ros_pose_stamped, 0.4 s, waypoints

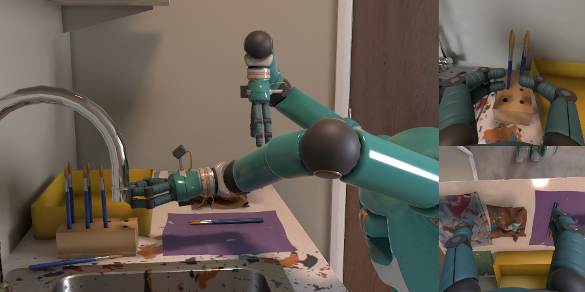R 387 -209 176, -1 0 -100, 0 100 0, 126, tips 0 -75 146, 12 74 147, -12 74 147. L 710 101 121, 99 6 -10, 6 -100 0, 19, tips 0 19 130, 12 -17 131, -12 -17 131. Base. Camera 637 1159 412, -11 -98 -18, -99 11 -1
right_pose: {position: {x: 0.3865, y: -0.2089, z: 0.1762}, orientation: {x: 0.000, y: -1.000, z: -0.001, w: 0.003}}
right_gripper: {position: 0.1261}
right_thumb: {thumb_x: 0.0000, thumb_y: -0.0749, thumb_z: 0.1456}
right_index: {index_x: 0.0115, index_y: 0.0736, index_z: 0.1467}
right_middle: {middle_x: -0.0115, middle_y: 0.0736, middle_z: 0.1467}
left_pose: {position: {x: 0.7103, y: 0.1011, z: 0.1209}, orientation: {x: -0.740, y: -0.022, z: -0.672, w: 0.019}}
left_gripper: {position: 0.0190}
left_thumb: {thumb_x: 0.0000, thumb_y: 0.0189, thumb_z: 0.1299}
left_index: {index_x: 0.0115, index_y: -0.0171, index_z: 0.1308}
left_middle: {middle_x: -0.0115, middle_y: -0.0174, middle_z: 0.1310}
base: {forward: 0.0000, left: 0.0000, turn_left: 0.000}

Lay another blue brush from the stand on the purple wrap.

right_pose: {position: {x: 0.3865, y: -0.2089, z: 0.1761}, orientation: {x: 0.000, y: -1.000, z: -0.001, w: 0.003}}
left_pose: {position: {x: 0.7622, y: 0.1080, z: 0.1187}, orientation: {x: -0.728, y: -0.023, z: -0.685, w: 0.022}}
left_gripper: {position: 0.0188}
left_thumb: {thumb_x: 0.0000, thumb_y: 0.0179, thumb_z: 0.1300}
left_index: {index_x: 0.0115, index_y: -0.0170, index_z: 0.1309}
left_middle: {middle_x: -0.0115, middle_y: -0.0175, middle_z: 0.1310}
base: {forward: -0.0001, left: 0.0002, turn_left: 0.000}
